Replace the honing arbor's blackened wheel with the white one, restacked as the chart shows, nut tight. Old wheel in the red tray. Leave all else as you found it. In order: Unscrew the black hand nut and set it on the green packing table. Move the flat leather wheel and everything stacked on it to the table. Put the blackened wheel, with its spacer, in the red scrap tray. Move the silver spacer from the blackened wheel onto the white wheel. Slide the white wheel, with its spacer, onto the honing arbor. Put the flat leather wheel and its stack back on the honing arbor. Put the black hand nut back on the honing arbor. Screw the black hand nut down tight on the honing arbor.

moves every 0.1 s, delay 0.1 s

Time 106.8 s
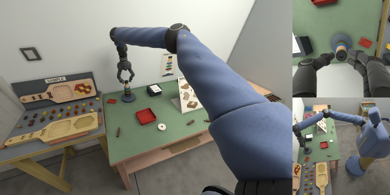C539 R455626463500600500400500497038t500469677i515529678m485529678e532529385 E483539

R499499498500548500500e495504499
R499498498500549500500e494503499
R500498498500549500500e493505500
R499498498500549500500e495504499
R499499498501548500500e495503500
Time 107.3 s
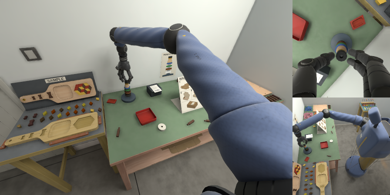C539 R455626463500600500434500576038t500469677i515529678m485529678e531529385 E483539

R499499498501548500500e495504500
R499499498500549500500e494504499
R499499498500549500500e494505499
R499498498500548500500e494503499
R500498498500538500500
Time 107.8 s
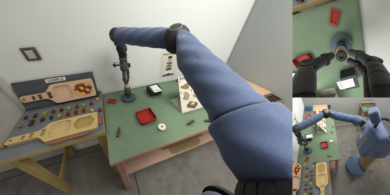C539 R455626462500600500516500599038t500469677i515529678m485529678e531529385 E483539

R499498498500519500500
hold
R499499498501500500500
hold
hold
